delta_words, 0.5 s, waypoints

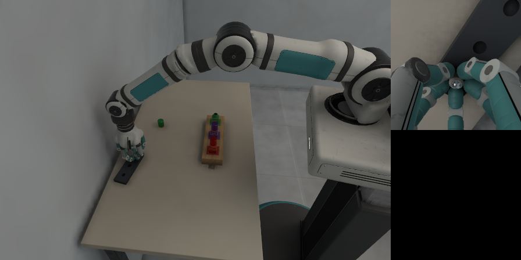R -253 741 651, 1 100 0, -78 0 63, 17, tips 0 -16 147, 15 -5 147, 10 14 147, -10 13 147, -15 -5 147. Base. Camera 771, -1 68 73, 100 2 0

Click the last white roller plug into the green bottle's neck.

R right 0 close 17t500521487i472510480m483477481r517476481l529509480
